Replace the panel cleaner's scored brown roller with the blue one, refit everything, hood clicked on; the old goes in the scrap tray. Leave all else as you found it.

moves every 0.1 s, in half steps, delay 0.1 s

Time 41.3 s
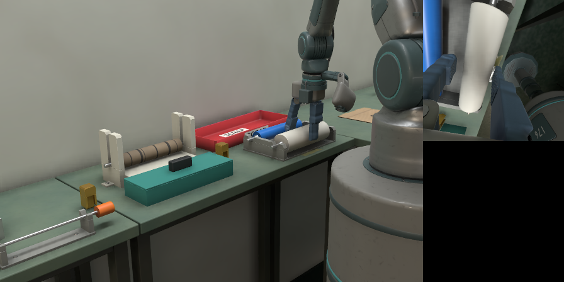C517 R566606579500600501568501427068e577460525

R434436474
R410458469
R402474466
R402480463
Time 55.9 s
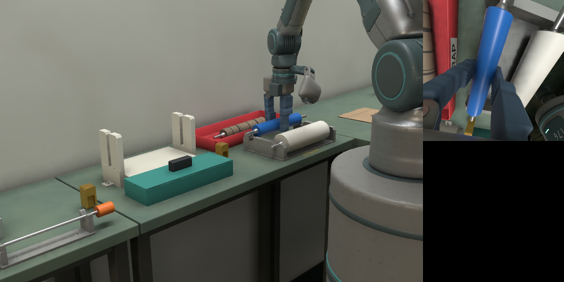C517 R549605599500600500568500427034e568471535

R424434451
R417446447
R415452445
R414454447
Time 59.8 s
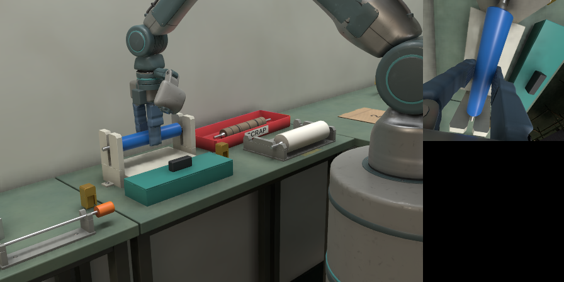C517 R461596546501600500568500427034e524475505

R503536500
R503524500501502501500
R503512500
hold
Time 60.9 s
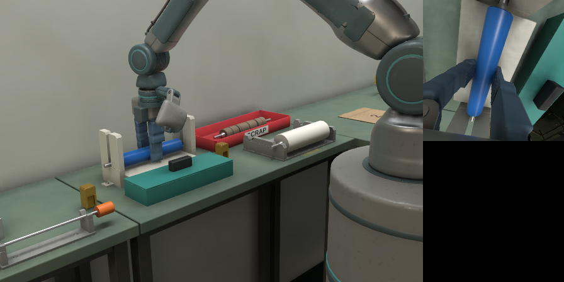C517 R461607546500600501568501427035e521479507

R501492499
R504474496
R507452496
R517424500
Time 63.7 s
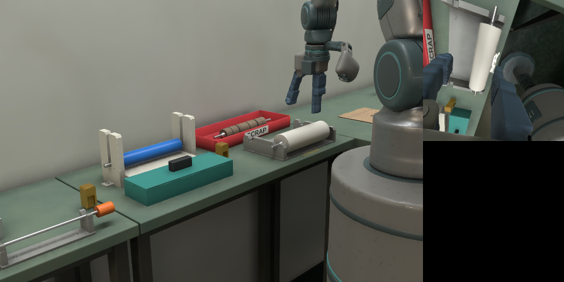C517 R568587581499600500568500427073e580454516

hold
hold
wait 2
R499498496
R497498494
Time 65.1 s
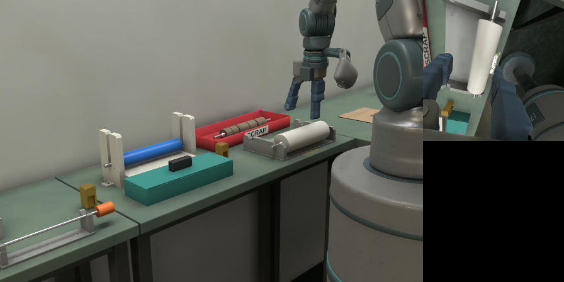C517 R567593580500600500568500427073e579455518

R496558493
R497558494
R499550496
R500540497
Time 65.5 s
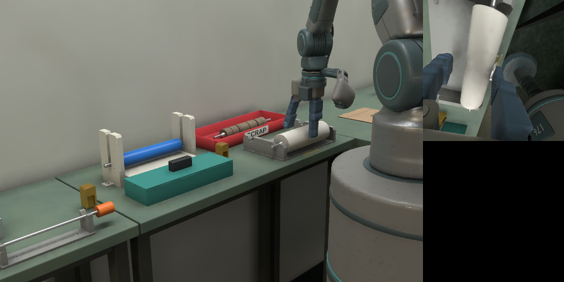C517 R566606579500600500568500427073e577461526

R497526500
R496516501
R497506500
hold
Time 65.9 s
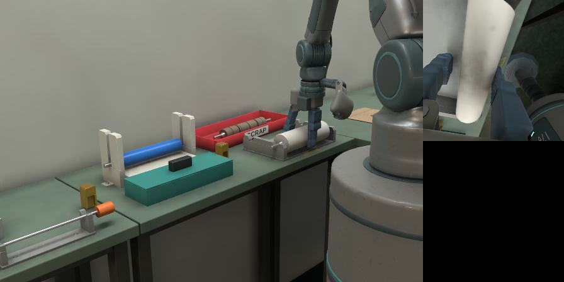C517 R565611580500600500568500427073e576465531

hold
hold
hold
hold
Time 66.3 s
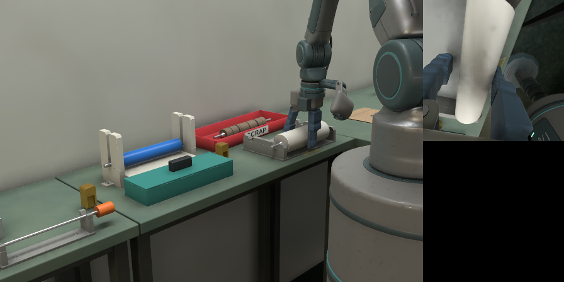C517 R565612580500600500568500427073e576465531

R500498497500500500470
hold
hold
hold
hold
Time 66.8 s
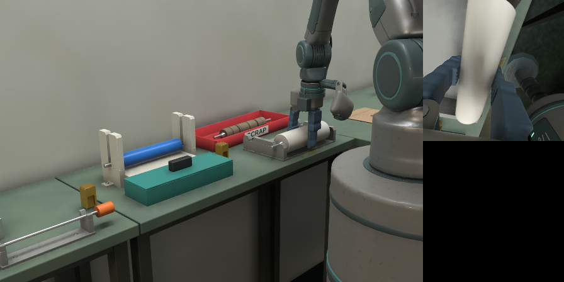C517 R565612580500600500568500427056e576465531

hold
R500474497
R497452497
R486430494
R471422486
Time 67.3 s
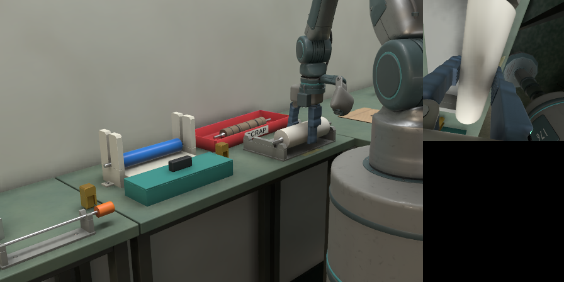C517 R565607580500600500568500427056e576463528

R443432477
R422450470
R410460466
R408462466
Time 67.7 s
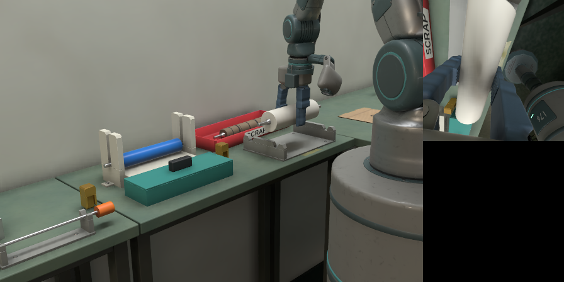C517 R554594576501600500568500427056e573456518

R408462464
R408462464
R408462466
R408462466
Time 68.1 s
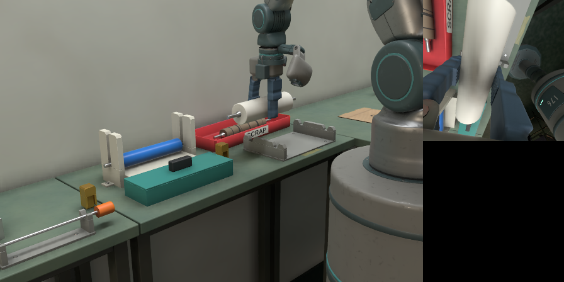C517 R534586569501600500568500427056e565453510

R409462465
R409464465
R408470466
R405476466
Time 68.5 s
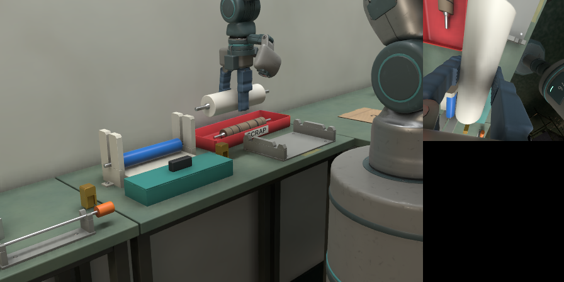C517 R515579562501600500568500427056e559452504

R403482465
R405486463
R405492463
R405494463
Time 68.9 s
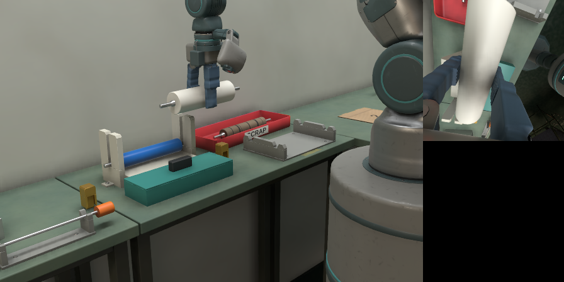C517 R494575555501600500568500427056e550455501

R406496465
R408500466
R413514469
R424530472
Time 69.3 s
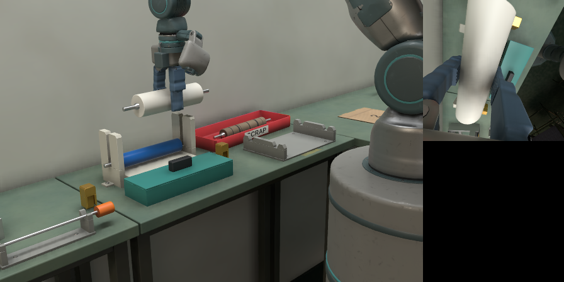C517 R475575548501600500568500427056e539460500

R457542483
R486542494
R503524500
R507506502
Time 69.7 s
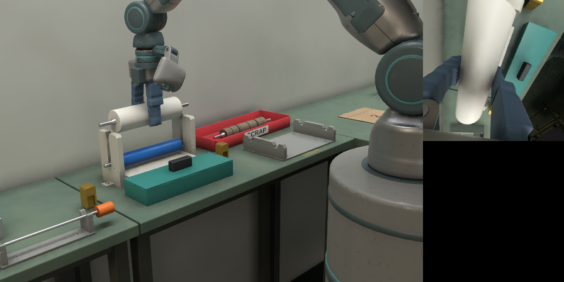C517 R461584543501600500568500427056e530467501

hold
R503496500
hold
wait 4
R507496502
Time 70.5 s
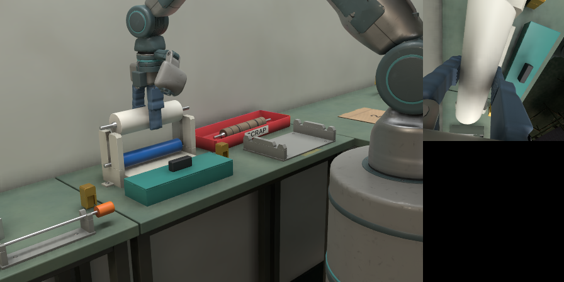C517 R462585543500600500568500427056e530467501

hold
hold
hold
R503504500
R503514500
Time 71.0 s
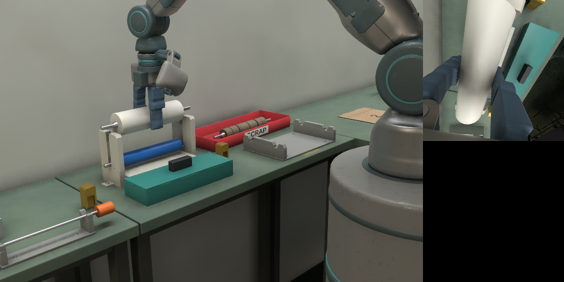C517 R462585544500600500568500427056e530467501

R503520500
R503520500
R501524501
R501530501
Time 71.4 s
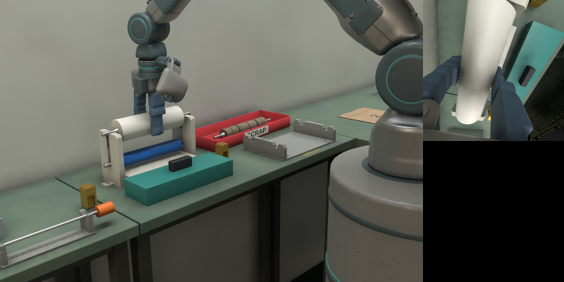C517 R462590544500600500568500427056e528469502

R503530500
R503522500
R503512500
R503506500
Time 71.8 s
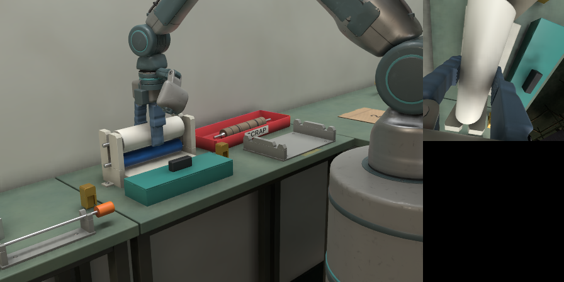C517 R462596544500600500568500427056e526472504

R501502499
hold
hold
hold
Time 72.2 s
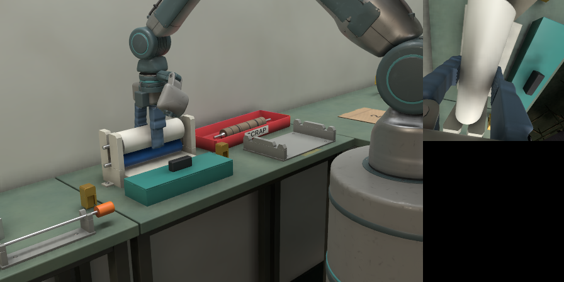C517 R462597544500600501568501427056e526473504

hold
R503500500499500499512
hold
R503498500
R504494499
R506476497
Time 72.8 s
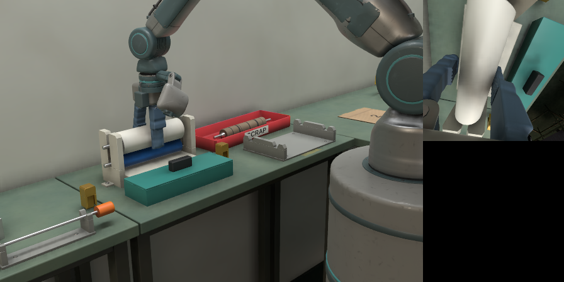C517 R462597544500600500568500427065e525473504

R506454494
R503426492
R496410484
R480430456
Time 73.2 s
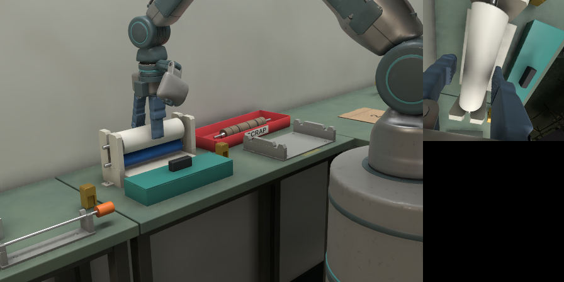C517 R463591543500600500568500427068e529468502

R460462425
R449488408500500500500
R449498405
R450508407
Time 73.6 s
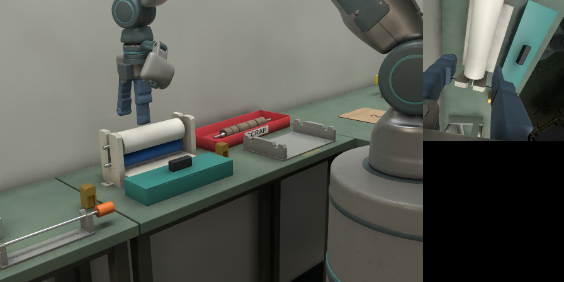C517 R455579529500600501568500427068e528465493

R452514408
R453526410
R454536414
R457548420
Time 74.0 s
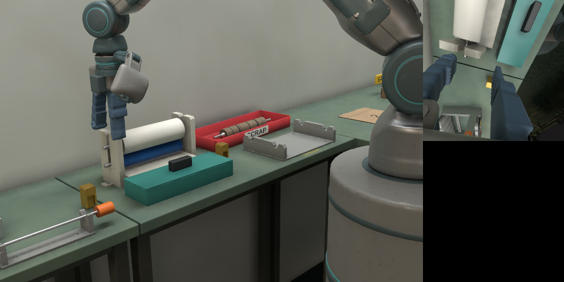C517 R444582510501600501568500427068e521468485

R461552427
R469544441
R479532457
R491516479
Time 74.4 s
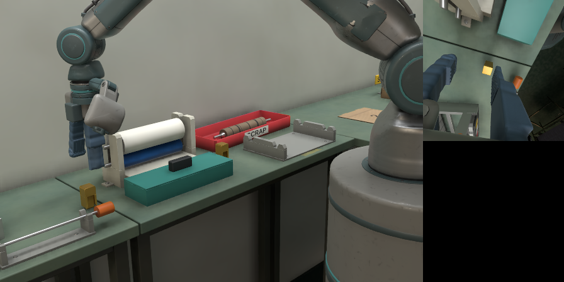C517 R435593494501600501568500427068e513476478

R500504494
R503496500
hold
hold
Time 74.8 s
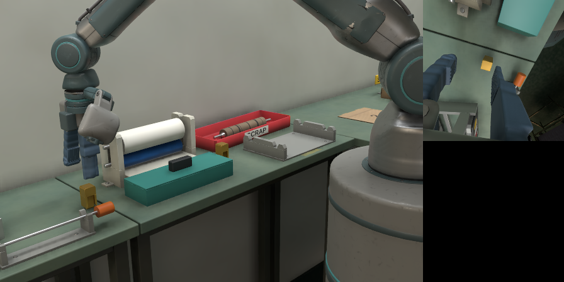C517 R433596491500600501568500427068e511478477

hold
R503516503500500500477
R503534503
R501542501
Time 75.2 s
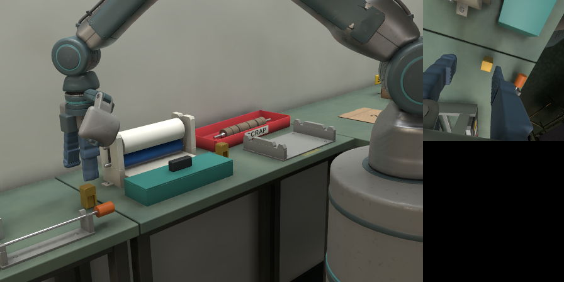C517 R433598491500600500568500427068e511478478

R501540501
R500528503
R500518506
hold
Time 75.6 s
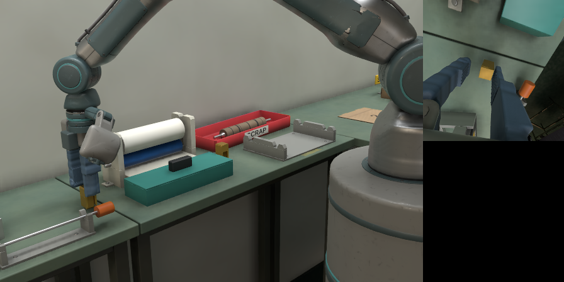C517 R432606492500600500568500427045e507483478

hold
hold
R503496500500502500500
hold
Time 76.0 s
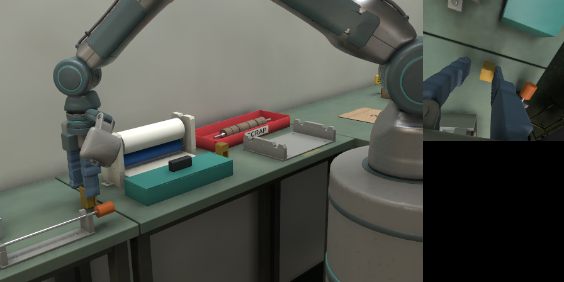C517 R432607492500600500568500427045e507484479

hold
R503498500500500500467
hold
hold
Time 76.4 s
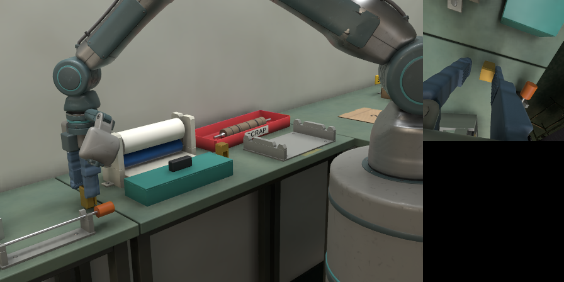C517 R432607492501600500567500426035e507484479

hold
hold
hold
R503478500
R504456504
